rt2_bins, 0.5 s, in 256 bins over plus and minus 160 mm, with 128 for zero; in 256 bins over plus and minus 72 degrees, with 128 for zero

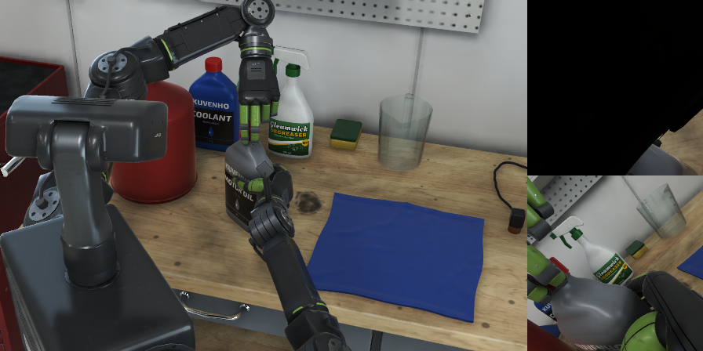R 452 378 1019, -16 96 -21, 99 16 -1, 51, tips 15 14 124, 21 80 125, 4 80 125, -13 80 122, -28 80 109. L 451 384 1119, 1 0 -100, 44 90 0, 51, tips 15 -14 124, 24 -80 125, 6 -80 125, -10 -42 58, -22 -41 52. Camera -150 -725 1835, 42 73 -55, 87 -49 2

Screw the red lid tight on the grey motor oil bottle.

0 128 128 128 128 128 128 159 128 128 128 128 128 128 128 128 128 128 128 128 129 127 128 128 128 128 128 128 136 113 128 127 128 128 129 128 128 129 128 128 127 131 128 128 131
